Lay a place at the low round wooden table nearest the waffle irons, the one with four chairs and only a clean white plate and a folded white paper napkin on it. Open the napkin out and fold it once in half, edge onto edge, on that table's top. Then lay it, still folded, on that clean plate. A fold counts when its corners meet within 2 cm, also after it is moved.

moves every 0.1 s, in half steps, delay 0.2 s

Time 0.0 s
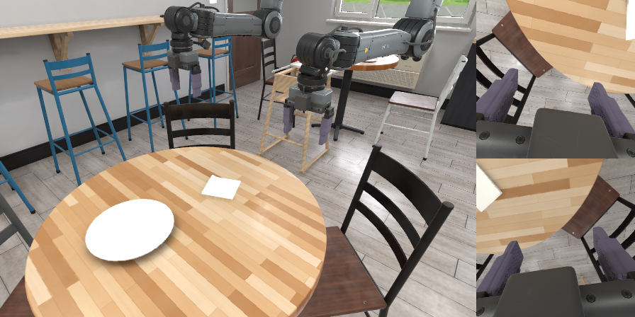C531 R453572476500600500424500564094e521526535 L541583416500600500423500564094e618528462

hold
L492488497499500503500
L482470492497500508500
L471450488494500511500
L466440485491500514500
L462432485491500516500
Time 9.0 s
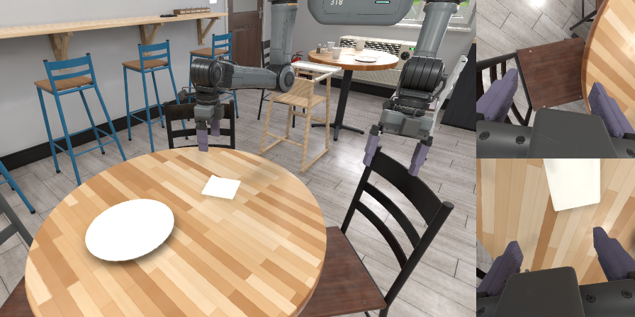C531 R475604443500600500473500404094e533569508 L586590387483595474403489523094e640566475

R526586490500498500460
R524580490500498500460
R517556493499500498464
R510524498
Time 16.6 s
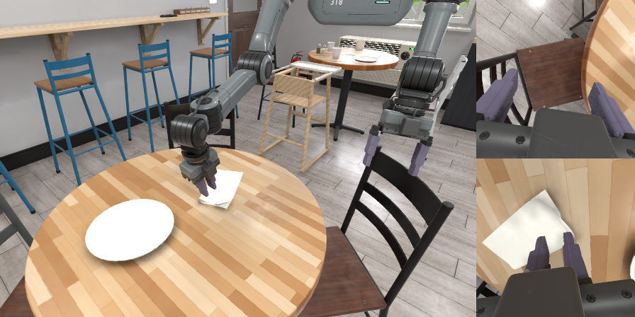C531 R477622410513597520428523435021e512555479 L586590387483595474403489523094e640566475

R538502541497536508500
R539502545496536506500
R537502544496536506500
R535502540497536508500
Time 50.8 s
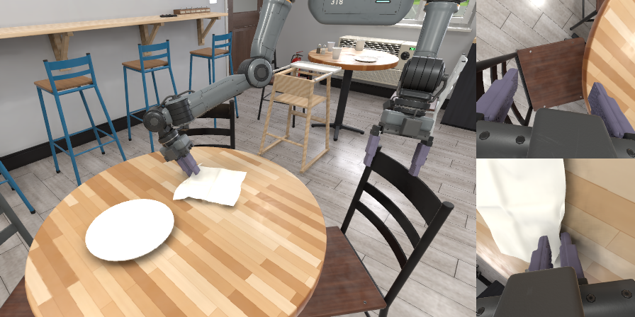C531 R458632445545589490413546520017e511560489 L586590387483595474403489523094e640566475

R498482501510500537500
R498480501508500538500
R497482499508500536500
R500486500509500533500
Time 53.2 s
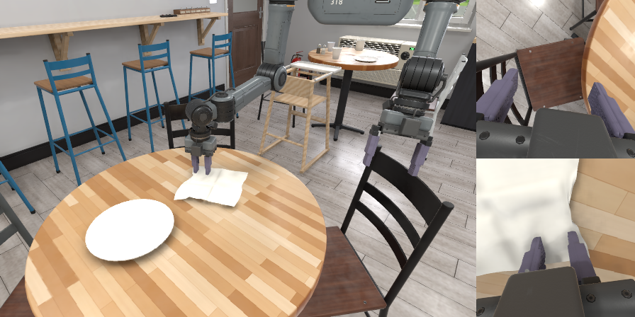C531 R465634450498600501403498522033e527569514 L586590387483595474403489523094e640566475

R493502503501500502506
R493502503
R493502503
R493502503
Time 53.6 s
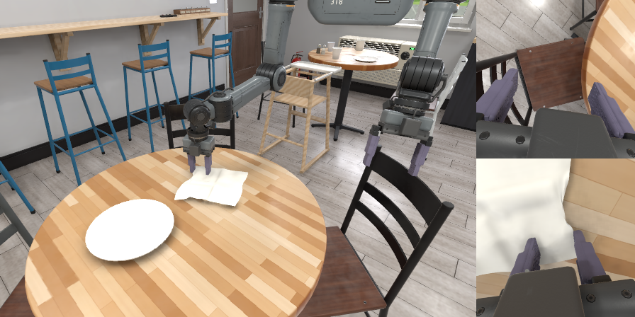C531 R463634450498600501403498522046e526569513 L586590387483595474403489523094e640566475

R494502502
R496502501
hold
hold
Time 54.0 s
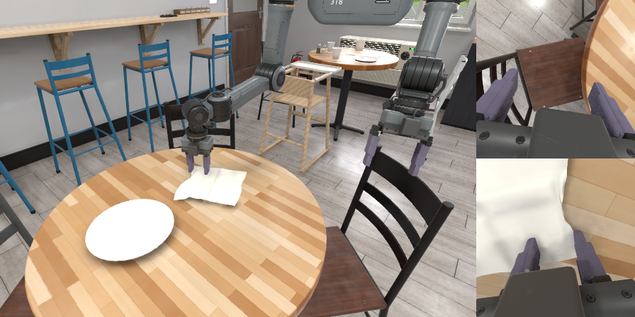C531 R462634451498600501403498522046e526569513 L586590387483595474403489523094e640566475

R495482493499502498493
R488462481498502494500
R475460465499500496500
R468470457
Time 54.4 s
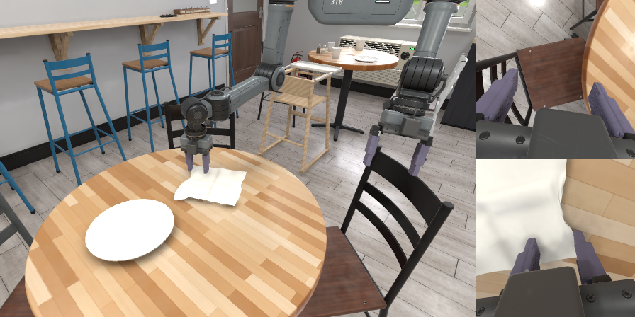C531 R460629448500600500403500523042e524568511 L586590387483595474403489523094e640566475

R478484472
hold
R503502501
hold
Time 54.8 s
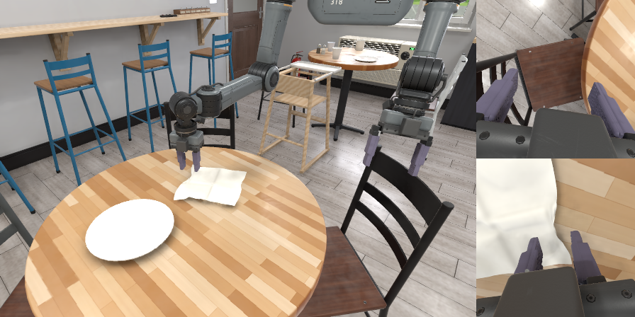C531 R457626443500600500403500523039e519567506 L586590387483595474403489523094e640566475

hold
hold
hold
R493514481499498498478
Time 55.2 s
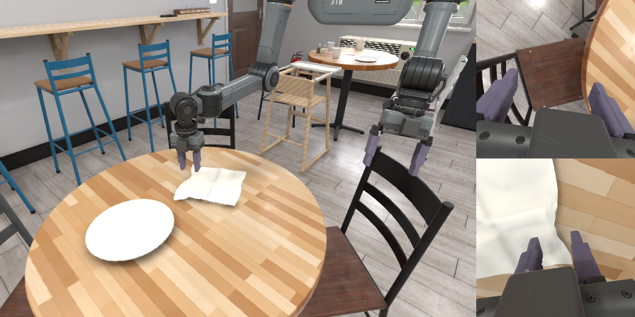C531 R457626443500600500403500523039e519567506 L586590387483595474403489523094e640566475

R483526462
R479530452499498498500
R481528458499496498500
R490522476
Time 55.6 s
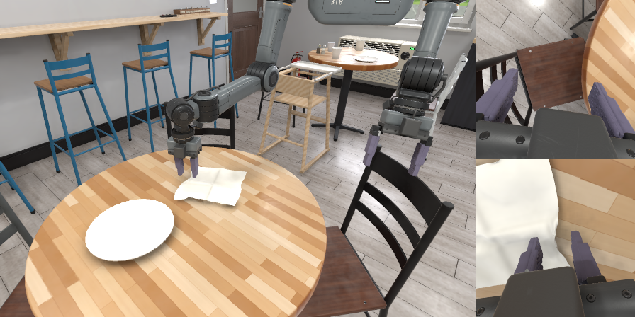C531 R454631436502600500402502521039e516565499 L586589387483595474403489523094e640566475

R497514493
hold
R501504502
hold
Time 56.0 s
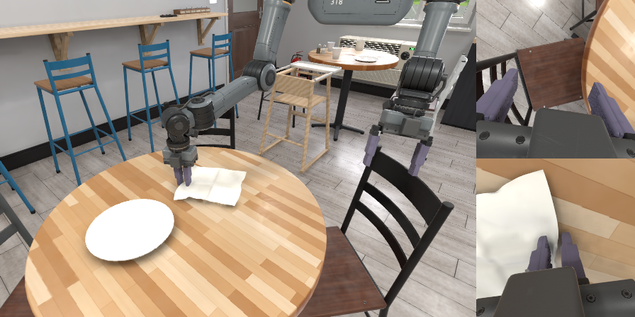C531 R453634433502600500402502520017e515563495 L586590387483595474403489523094e640566475

hold
R500502500500500500483
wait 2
R501502502
hold
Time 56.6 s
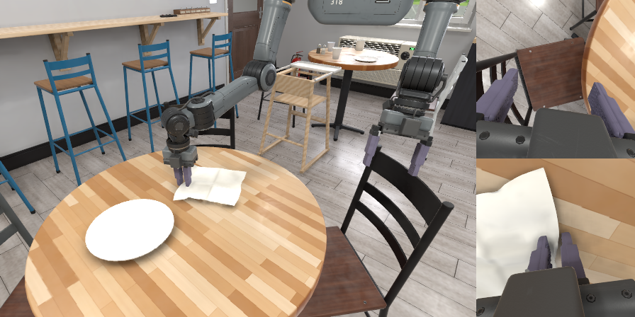C531 R453634433502600500402502520016e515563495 L586590387483595474403489523094e640566475

hold
hold
hold
R503486501501500502500
R503470501
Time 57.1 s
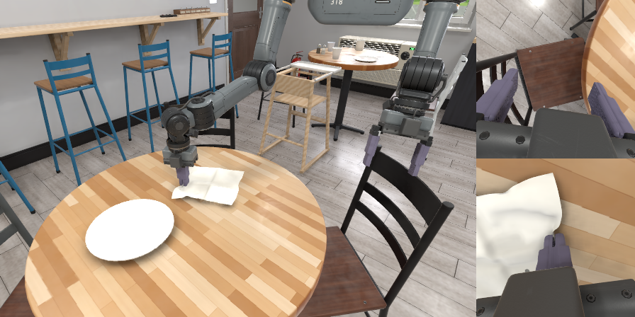C531 R453634433502600499402502520001e515563495 L586590387483595474403489523094e640566475

R506460498501500504500
R509456496502500506500
R520454496502500506500
R528454495500500506500
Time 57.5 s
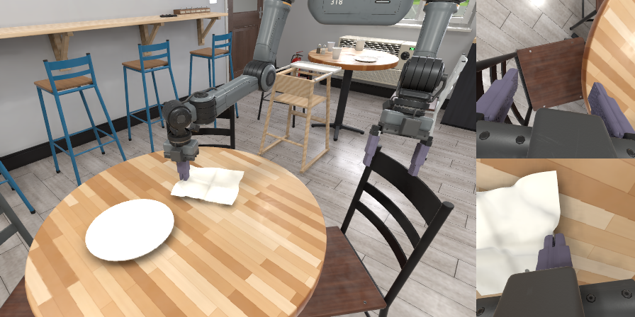C531 R455625433498600501402498520001e515564498 L586590387483595474403489523094e640566475

R536456492501500508500
R543460489504500509500
R551466488504500509500
R558476488502500510500
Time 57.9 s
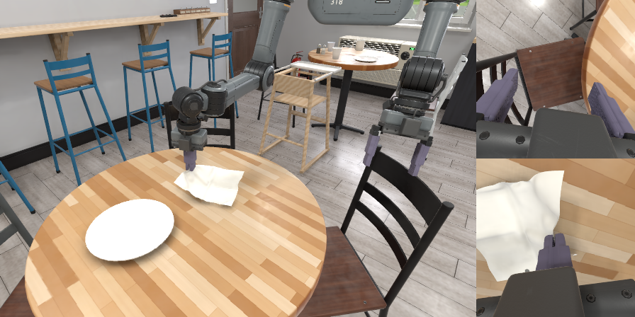C531 R462616431492600502402492520001e513566505 L586590387483595474403489523094e640566475

R561486486502500510500e480498521
R563494486502500510500e475496514
R563506486503500512500
R562516488503500512500
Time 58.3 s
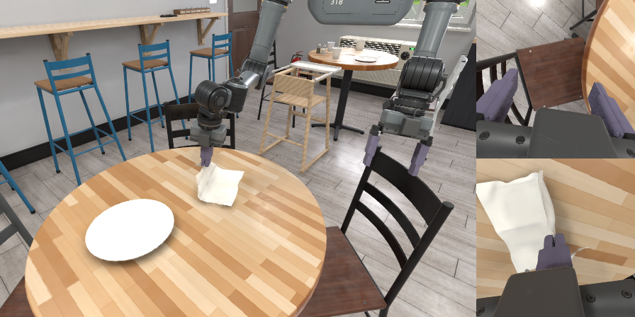C531 R475612428484599503403484520001e509565510 L586590387483595474403489523094e640566475

R556526489503500512500
R549532489503500512500
R541536490502500510500
R535540490502500510500
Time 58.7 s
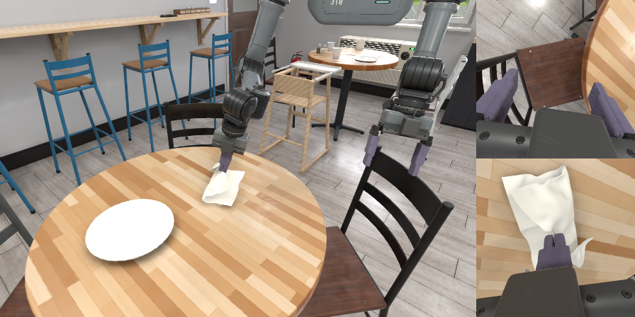C531 R489619426474596505406473520001e506564510 L586590387483595474403489523094e640566475

R527542493502500510500
R520540496502500510500
R514536497501500508500
R509530496500500506500
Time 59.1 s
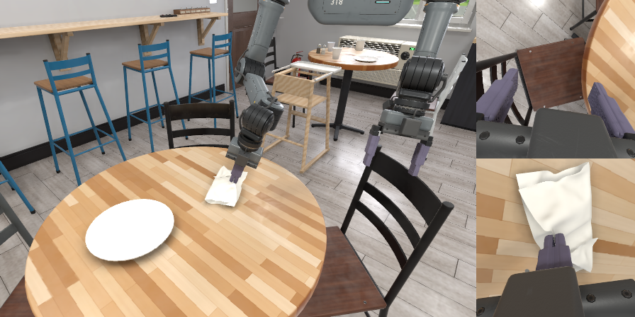C531 R494628425467594507408466519001e507564507 L586590387483595474403489523094e640566475

R506518498501500504500
hold
R498500501
hold
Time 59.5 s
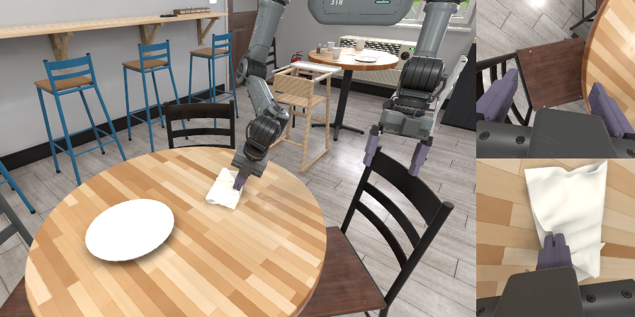C531 R495631424465593508409464519001e508564505 L586590387483595474403489523094e640566475

hold
hold
hold
hold
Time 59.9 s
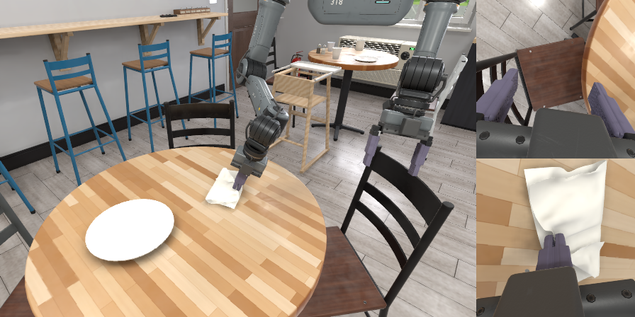C531 R495631424465593508409464519001e508564506 L586590387483595474403489523094e640566475

R500500500500500500514
hold
hold
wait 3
R500498500499500498500
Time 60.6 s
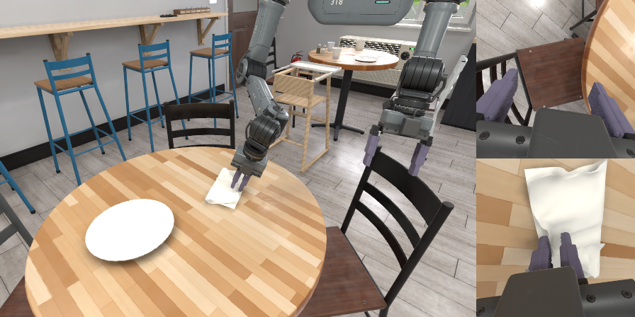C531 R495631424465593508409464519015e508564506 L586590387483595474403489523094e640566475

R506488498498500490500
R508478499497498482508
R504478500498490484500
R501482502501484487500
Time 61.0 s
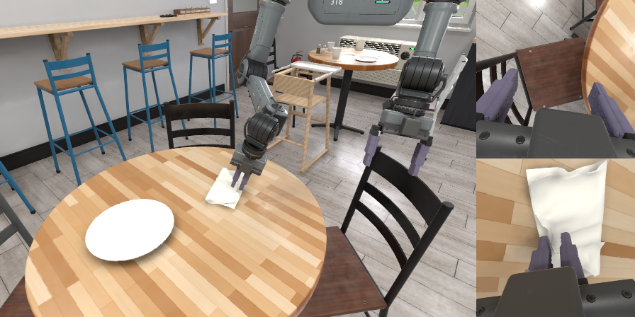C531 R496628424472596506406471519015e511565507 L586590387483595474403489523094e640566475

R497486503502478488500
R493486503502472488500
R490488506504470488500
R490488506504470490500
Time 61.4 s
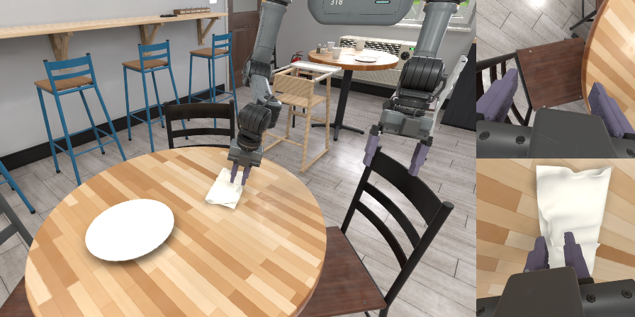C531 R495624425481598503402481500023e514567511 L586590387483595474403489523094e640566475

R490490506503470490500
R488494507502468488500
R490498508503466490500
R490498508504466494500
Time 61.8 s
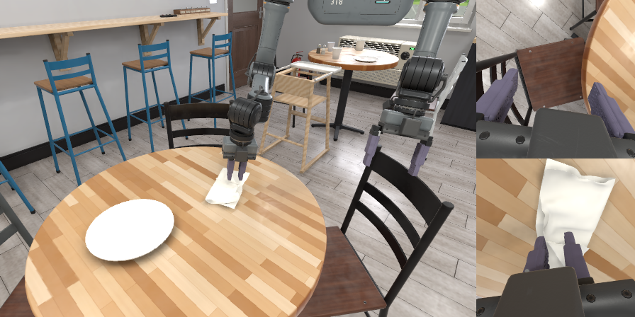C531 R493623426489599502404490476023e519568512 L586590387483595474403489523094e640566475

R490500508503464497500
R490500508500464496500
R491502510500464496500
R490502508501464497500
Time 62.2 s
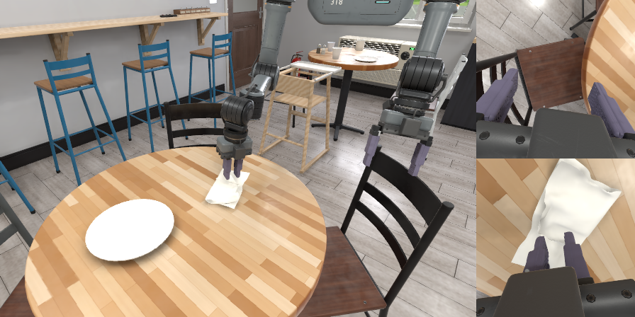C531 R491623428492600501412493453023e523569513 L586590387483595474403489523094e640566475

R490500508501464497500
R488500509501464497500
R488502509501464497500
R490504508500466496500
